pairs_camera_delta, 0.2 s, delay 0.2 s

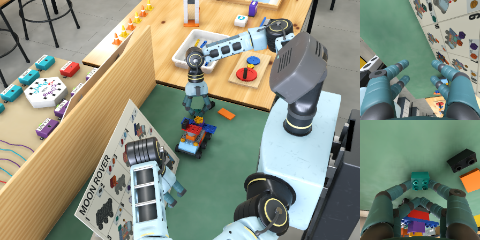R 68 -25 1500, 7 91 42, 99 -10 7, 25, tips 18 -20 130, 19 21 131, -19 5 125, -19 -5 125. L -36 195 1051, 20 54 82, -75 -46 48, 43, tips 19 30 131, 19 -29 131, -19 -30 131, -19 30 131. Base. Camera 1973, -3 -71 -71

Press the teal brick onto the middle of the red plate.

R: position x=-1 y=-24 z=-24 rotation rx=+0.0 ry=-0.1 rz=-0.2 grip=-15 thumb thumb_x=+0 thumb_y=+24 thumb_z=-11 index index_x=+0 index_y=-37 index_z=-20 middle middle_x=+0 middle_y=-17 middle_z=-11 ring ring_x=+0 ring_y=+17 ring_z=-11 | L: position x=+0 y=+0 z=+0 rotation rx=+0.1 ry=+0.0 rz=+0.0 grip=+1 thumb thumb_x=+0 thumb_y=+0 thumb_z=+0 index index_x=+0 index_y=+0 index_z=+0 middle middle_x=+0 middle_y=+1 middle_z=+0 ring ring_x=+0 ring_y=+0 ring_z=+0 | base forward=+0 left=+0 turn_left=+0.0
